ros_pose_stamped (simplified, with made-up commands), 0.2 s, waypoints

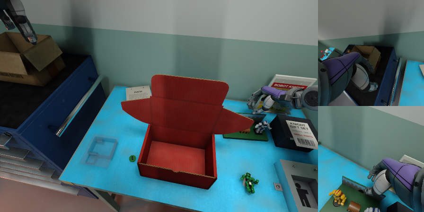R 505 -441 104, 13 23 -96, 97 -22 8, 26, tips 15 27 124, 23 67 125, 6 67 125, -10 40 66. L 630 285 372, -12 -8 -99, -84 -52 15, 34, tips 15 -22 124, 23 -71 126, 6 -71 125, -10 -40 66. Base. Head -8 47. Camera 148 -11 556, 68 -9 -73, -14 -99 0
right_pose: {position: {x: 0.5047, y: -0.4406, z: 0.1039}, orientation: {x: -0.772, y: -0.621, z: -0.126, w: 0.051}}
right_gripper: {position: 0.0256}
right_thumb: {thumb_x: 0.0153, thumb_y: 0.0267, thumb_z: 0.1245}
right_index: {index_x: 0.0235, index_y: 0.0674, index_z: 0.1253}
right_middle: {middle_x: 0.0063, middle_y: 0.0671, middle_z: 0.1251}
right_ring: {ring_x: -0.0098, ring_y: 0.0399, ring_z: 0.0661}
left_pose: {position: {x: 0.6296, y: 0.2849, z: 0.3717}, orientation: {x: 0.873, y: -0.483, z: -0.034, w: 0.067}}
left_gripper: {position: 0.0339}
left_thumb: {thumb_x: 0.0153, thumb_y: -0.0222, thumb_z: 0.1245}
left_index: {index_x: 0.0235, index_y: -0.0712, index_z: 0.1258}
left_middle: {middle_x: 0.0062, middle_y: -0.0711, middle_z: 0.1253}
left_ring: {ring_x: -0.0100, ring_y: -0.0400, ring_z: 0.0658}
base: {forward: 0.0000, left: 0.0000, turn_left: 0.000}
head: {pan: -0.140, tilt: 0.819}

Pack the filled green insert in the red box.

right_pose: {position: {x: 0.5061, y: -0.4378, z: 0.0949}, orientation: {x: -0.772, y: -0.621, z: -0.126, w: 0.050}}
right_gripper: {position: 0.0250}
right_thumb: {thumb_x: 0.0153, thumb_y: 0.0275, thumb_z: 0.1240}
right_middle: {middle_x: 0.0063, middle_y: 0.0670, middle_z: 0.1252}
right_ring: {ring_x: -0.0098, ring_y: 0.0399, ring_z: 0.0662}
left_pose: {position: {x: 0.6295, y: 0.2850, z: 0.3716}, orientation: {x: 0.873, y: -0.483, z: -0.034, w: 0.067}}
left_gripper: {position: 0.0337}
left_thumb: {thumb_x: 0.0152, thumb_y: -0.0224, thumb_z: 0.1244}
left_index: {index_x: 0.0235, index_y: -0.0711, index_z: 0.1258}
left_middle: {middle_x: 0.0062, middle_y: -0.0710, middle_z: 0.1253}
left_ring: {ring_x: -0.0100, ring_y: -0.0404, ring_z: 0.0654}
base: {forward: -0.0001, left: -0.0001, turn_left: 0.000}
